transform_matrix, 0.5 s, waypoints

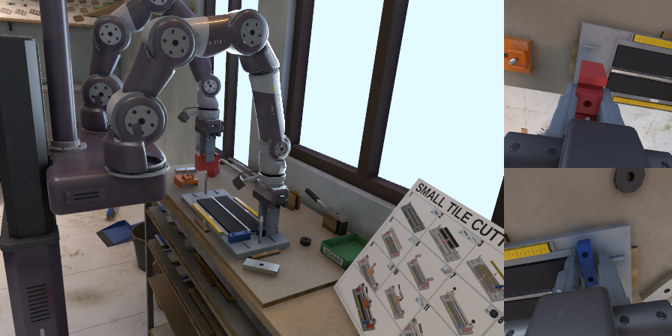R 387 -211 52, 0 0 -100, 0 -100 0, 28. L 349 106 163, 0 0 -100, -1 -100 0, 29. Base. Camera -117 -946 497, 49 82 -30, 86 -50 6
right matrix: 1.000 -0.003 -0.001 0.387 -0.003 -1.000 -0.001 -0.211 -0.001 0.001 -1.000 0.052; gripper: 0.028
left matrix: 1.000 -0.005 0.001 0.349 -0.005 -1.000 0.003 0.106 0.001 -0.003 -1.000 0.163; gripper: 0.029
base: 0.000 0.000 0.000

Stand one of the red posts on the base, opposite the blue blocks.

right matrix: 1.000 -0.031 0.002 0.379 -0.031 -1.000 -0.001 -0.228 0.002 0.001 -1.000 0.116
left matrix: 1.000 -0.005 0.001 0.349 -0.005 -1.000 0.003 0.107 0.001 -0.003 -1.000 0.143; gripper: 0.000
